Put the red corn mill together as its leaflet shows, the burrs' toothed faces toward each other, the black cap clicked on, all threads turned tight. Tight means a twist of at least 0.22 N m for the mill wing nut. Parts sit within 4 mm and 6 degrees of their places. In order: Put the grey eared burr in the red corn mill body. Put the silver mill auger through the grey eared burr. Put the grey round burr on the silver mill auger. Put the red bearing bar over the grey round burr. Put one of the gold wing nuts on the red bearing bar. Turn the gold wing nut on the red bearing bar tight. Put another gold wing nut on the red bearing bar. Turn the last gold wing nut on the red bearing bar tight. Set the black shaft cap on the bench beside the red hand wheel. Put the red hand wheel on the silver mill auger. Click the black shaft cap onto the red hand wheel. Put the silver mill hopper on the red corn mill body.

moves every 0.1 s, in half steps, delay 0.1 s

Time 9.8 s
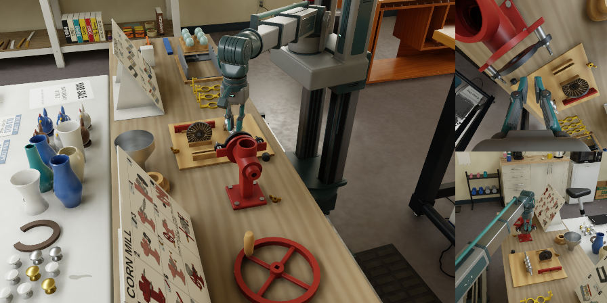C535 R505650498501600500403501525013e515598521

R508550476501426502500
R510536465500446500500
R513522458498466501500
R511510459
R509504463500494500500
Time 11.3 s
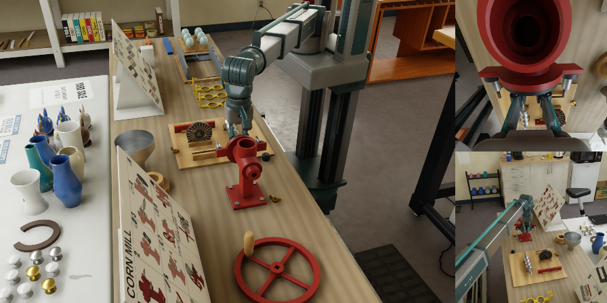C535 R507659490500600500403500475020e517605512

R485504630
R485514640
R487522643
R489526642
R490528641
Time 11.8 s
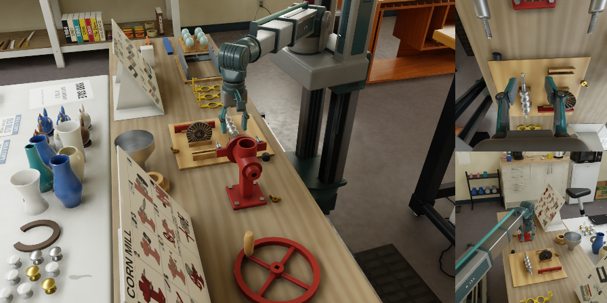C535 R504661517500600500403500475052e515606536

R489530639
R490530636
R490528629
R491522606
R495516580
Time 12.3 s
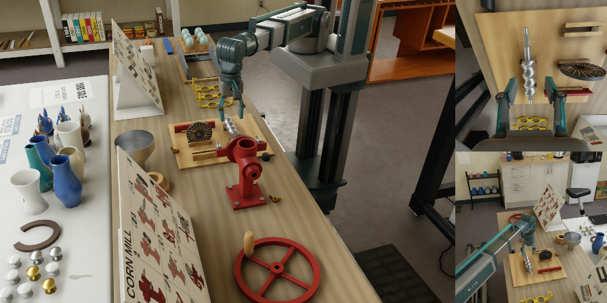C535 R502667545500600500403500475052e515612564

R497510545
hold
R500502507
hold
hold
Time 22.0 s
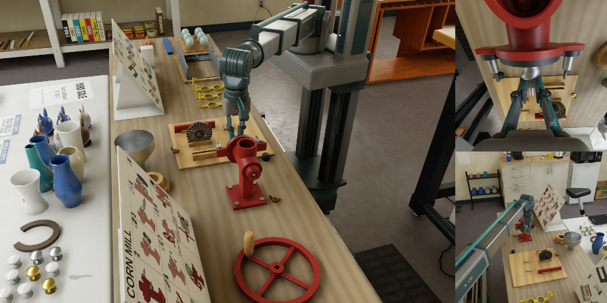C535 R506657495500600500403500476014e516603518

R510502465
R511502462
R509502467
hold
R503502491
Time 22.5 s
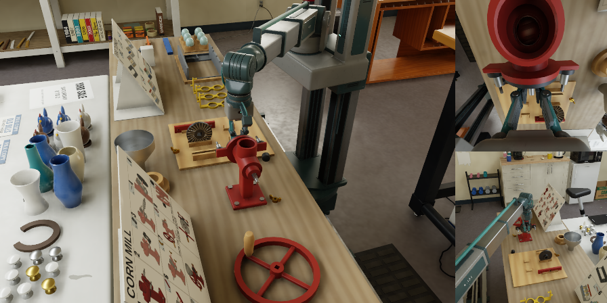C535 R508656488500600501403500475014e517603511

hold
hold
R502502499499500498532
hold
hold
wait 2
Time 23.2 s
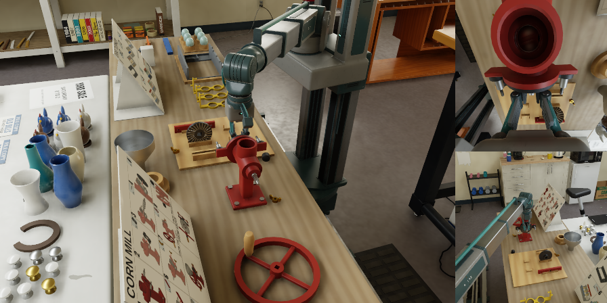C535 R508656487500600501403500475014e517603510

R498502501498500501500
R498500501
hold
hold
hold
R499488506
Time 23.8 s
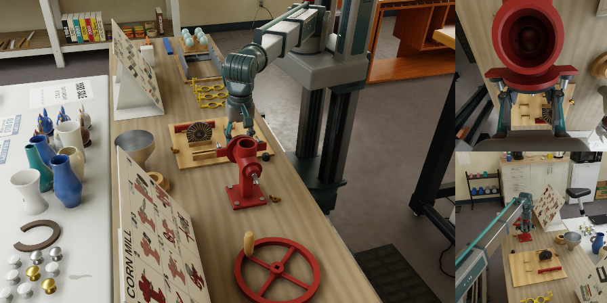C535 R508657487500600500403500475046e518603510

R496468512
R487452530
R470450556501500502500
R450466584499500503500
R434490604501500504500
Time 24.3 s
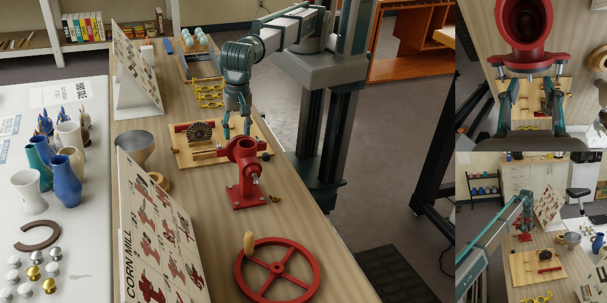C535 R506651491500600500403500475046e516598514

R424512613499500506500
R420528618500500507500
R418540619500500507500
R420546618500500507500
R422550614
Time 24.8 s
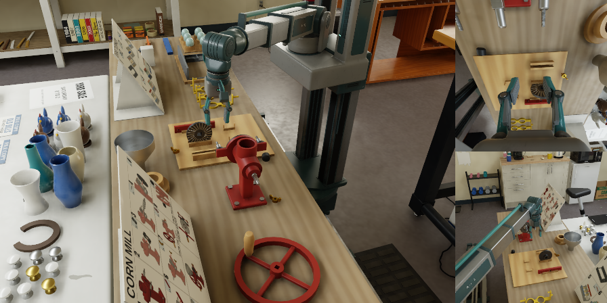C535 R490653516496600499403496475046e506600536

R427552611499500506500
R437550597501500504500
R453542577501500504500
R468532550
R483518525
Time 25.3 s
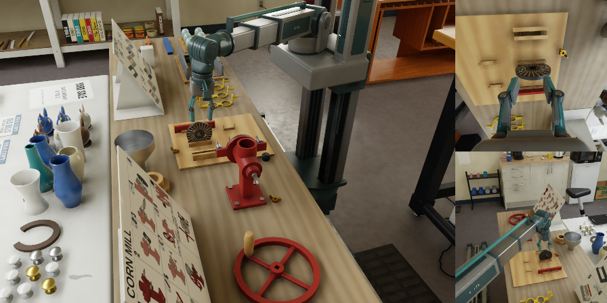C535 R478663535493600499403493475046e496609556

hold
hold
hold
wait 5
R498516501
R497532502
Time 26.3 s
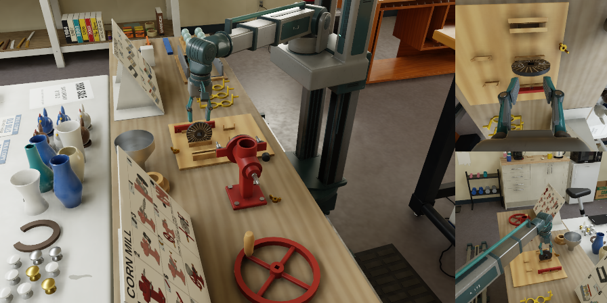C535 R476665538492600499403492475046e495611559

R497548502498500501500
R496554501
R496552501
R496546501
R497532499
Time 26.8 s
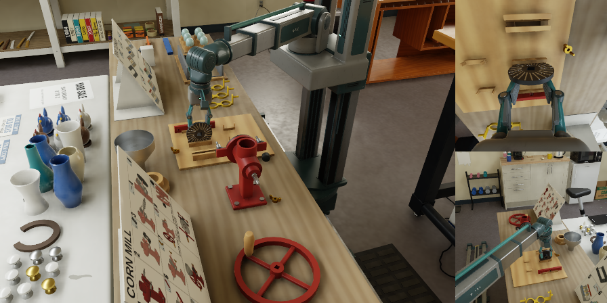C535 R475673538492600499403492475046e495618559

hold
hold
hold
hold
R500500500500500500460
R500500500500500500460
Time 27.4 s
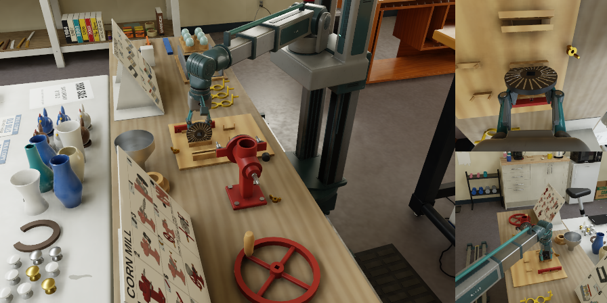C535 R475677538492600498403491475046e495621559

R500500500500500500460
R500500500500500500460
R500500500500500500468
hold
R501488502
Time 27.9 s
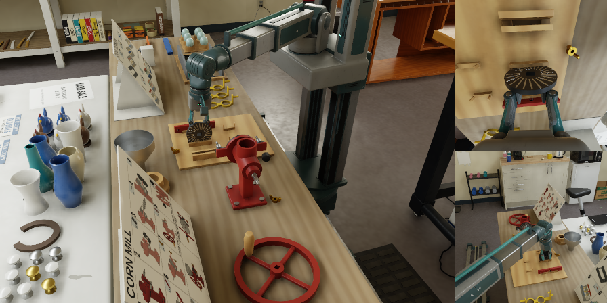C535 R475677538492600498403491475031e495621559

R501468502
R509446492499500498500
R525432476499500496500
R550438452502500492500
R575452429504500488500
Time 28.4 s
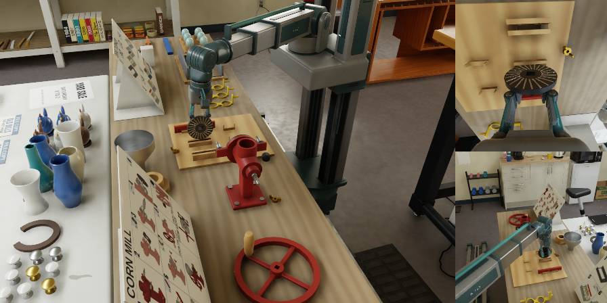C535 R477669536493600498403493475031e495616558

R593470412503500483500
R601484402503500483500
R597494397503500483500
R591498394502500484500
R575500403501500487500
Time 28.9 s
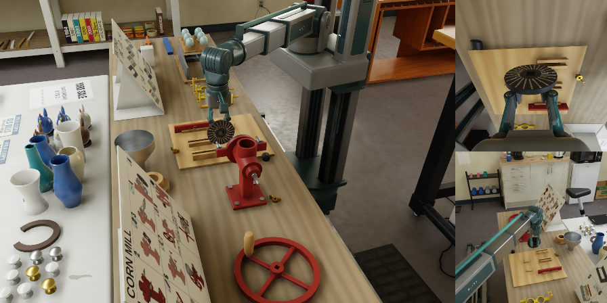C535 R493665520502600501403502475031e505610541

R551500418
R530500444
R513498470
hold
hold
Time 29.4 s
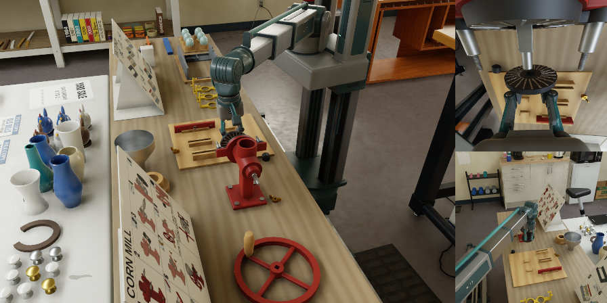C535 R504665504507600502403508475031e510611526

hold
R500498500
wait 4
R501482494501500497500
R502466489
R502454482501498494500
R503454479
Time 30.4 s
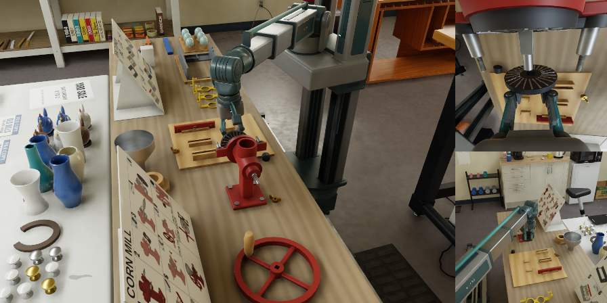C535 R504664504508600502403508475031e510609525

R505466475
R507480471501500497500
R509492467
R508496468
R507498471
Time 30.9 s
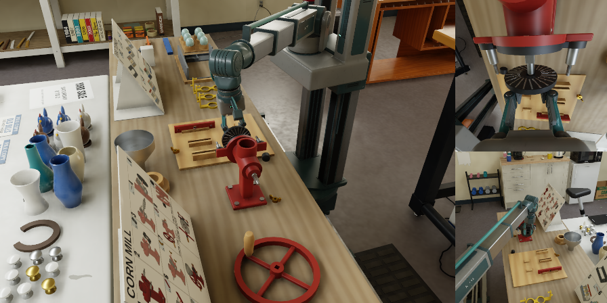C535 R505657498511599503404511475031e510604519

R506498477
R506498479
R505498482
R504496488
hold
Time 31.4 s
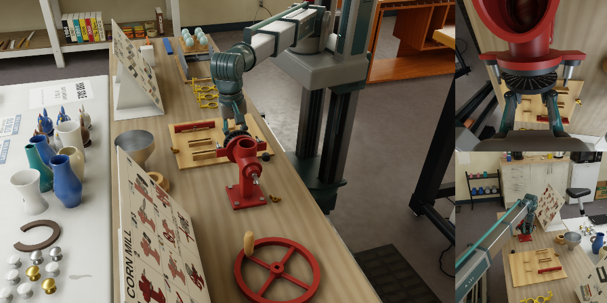C535 R506657493511599503404511475031e510604514

hold
hold
R501498494
R504498488
R505498482
R505498482
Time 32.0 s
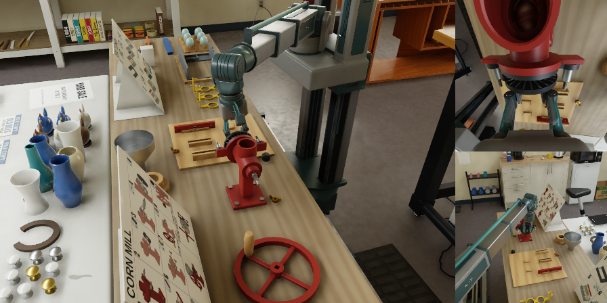C535 R507657492511599503404511475031e511604513

hold
R501498494
hold
hold
R500500500500500500511
hold
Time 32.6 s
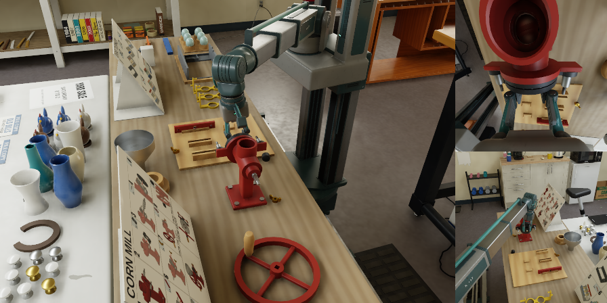C535 R507657489511599503404511475031e511604511

hold
hold
hold
R500500500
R498490501
R496470501
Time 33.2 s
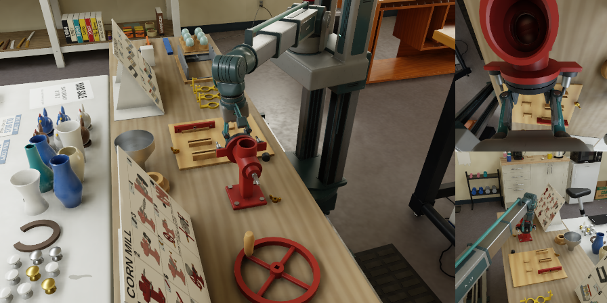C535 R507657489511599503404511475042e511604510

R492450506500504500500
R484438513500508500500
R472446533501522502500
R455468559502540503500
R440494583503558505500
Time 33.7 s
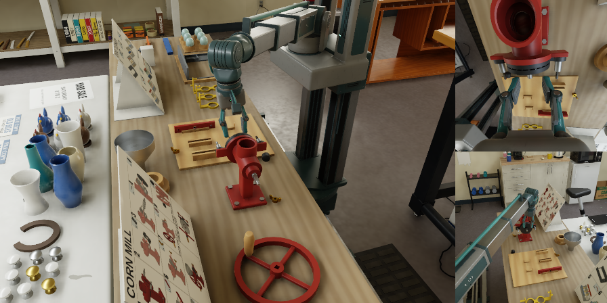C535 R504648492511599502402511481042e509596512

R429516600503568505500
R425530605503574505500
R425540607503574505500
R427544606503574505500
R428546608503574505500
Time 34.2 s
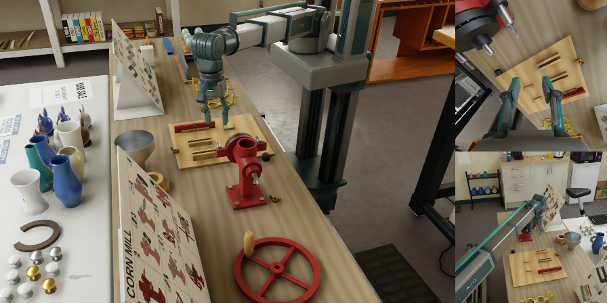C535 R490652512508600500405508530042e499598531

R428548605503574505500
R428548605503574505500
R428548605503574505500
R427548606504572507500
R428548605504570507500
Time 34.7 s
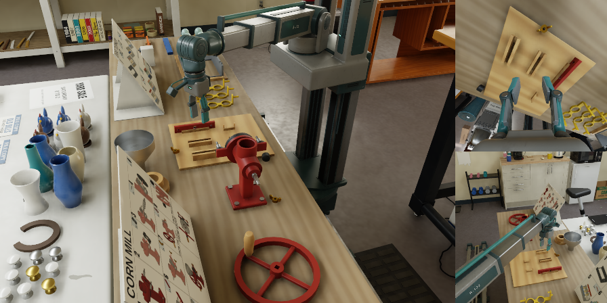C535 R475661534505600499433504574042e489607552

R432546600504568507500
R442540589503560505500
R454532571502548503500
R469520547501532502500
R485510524501518502500
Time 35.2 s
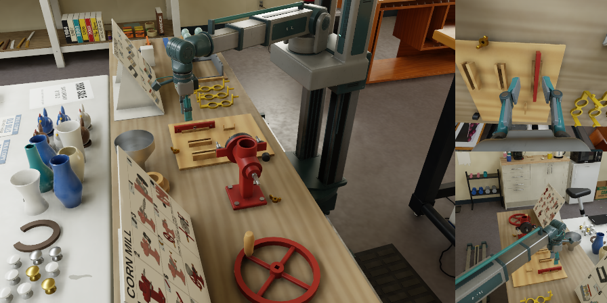C535 R463670553501600500470501595042e481615570

R494504509
hold
hold
hold
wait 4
R500516500500500500476
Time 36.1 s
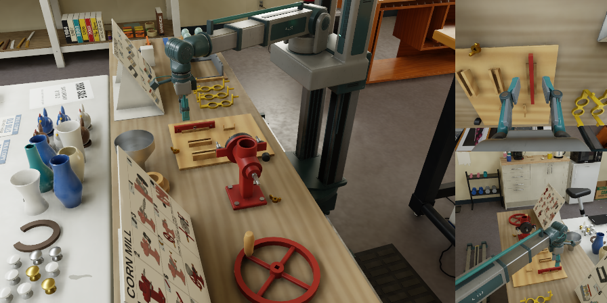C535 R462671555500600500475500597042e479616572

R500532500
R500548500
R500554500
R500552500
R500546500
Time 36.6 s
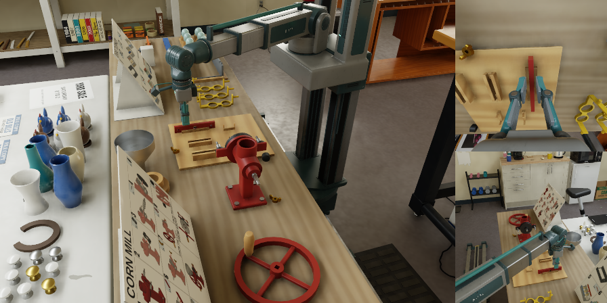C535 R462678555500600500475500597018e479621572

R501530502
R501516502
hold
hold
hold
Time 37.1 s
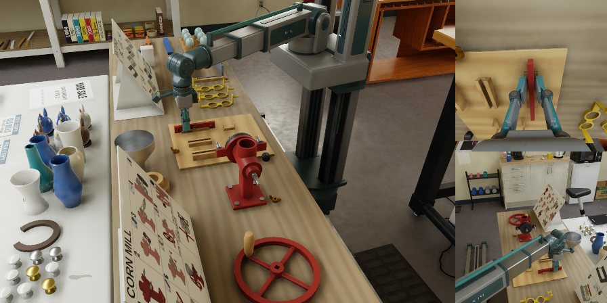C535 R462683555500600500475500597018e479626572

hold
R500500500498500501482
hold
hold
hold
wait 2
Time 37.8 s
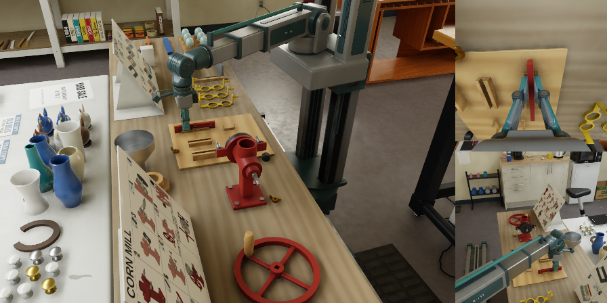C535 R462683555500600499475500597010e480626573

R501488497
R502468496
R513444480
R532426455
R550422426
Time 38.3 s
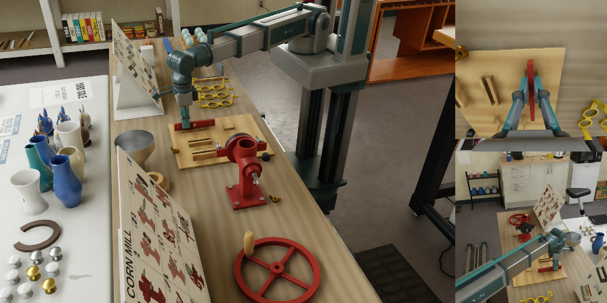C535 R462680554500600500475500597010e480623572

R563428407
R572438395
R576448390
R579454388
R578458386
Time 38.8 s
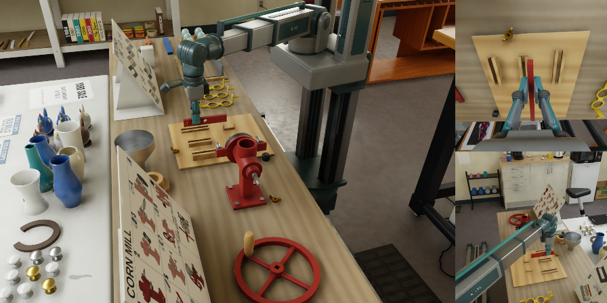C535 R474666536499600500475500597010e490611556

R578460383
R576462383
R573466382
R567472384
R555480394
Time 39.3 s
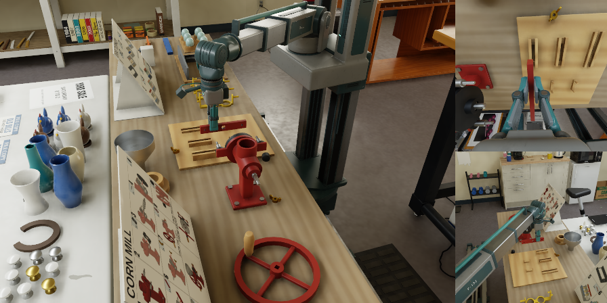C535 R490658512499600500475500597010e503604534

R538486412
R522492440
hold
hold
hold
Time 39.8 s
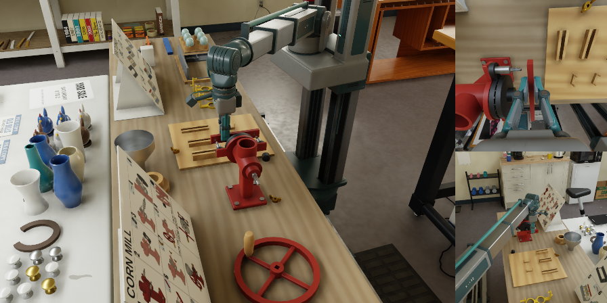C535 R498655495500600500475500597010e509602518

hold
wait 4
R500498500502500499500
hold
hold
hold
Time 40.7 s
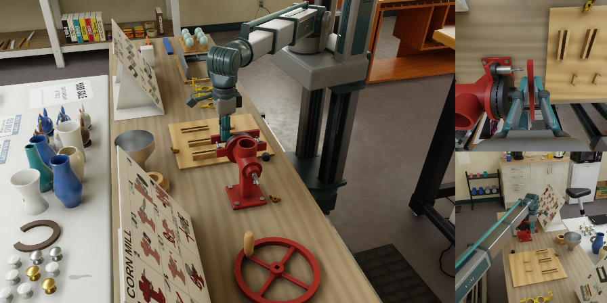C535 R498655495500600500475500597010e508602518

R503500493500502500500
R504500488
R505500482
R504500481
R504498481
R506498479499498498500
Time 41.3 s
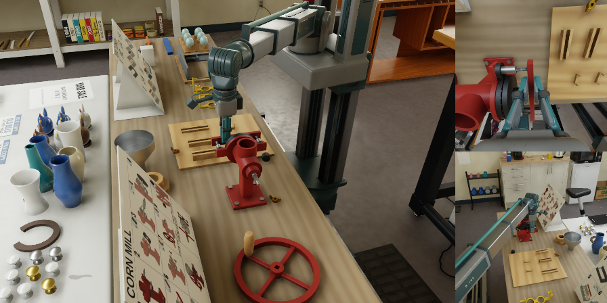C535 R498655493500600500476500597010e509602515

R507498478
R507498478
hold
hold
hold
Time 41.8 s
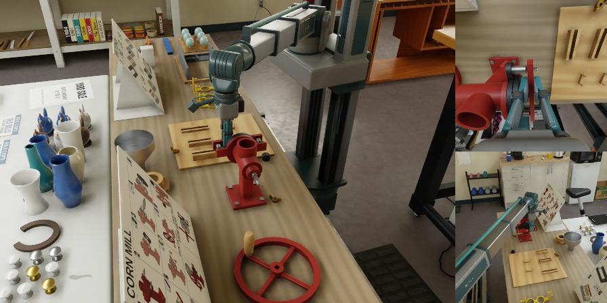C535 R499655489500600500475500597010e509602512

hold
R502500499500500500510
R502500499500500500504
R500494500
R500486500
R499468496
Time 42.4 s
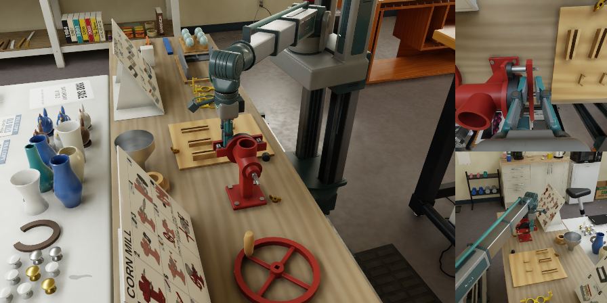C535 R499655489500600500475500597017e509602512

R501446497
R495432503500504500500
R484436513502510499500
R464462529500520500500
R441496544500530500500
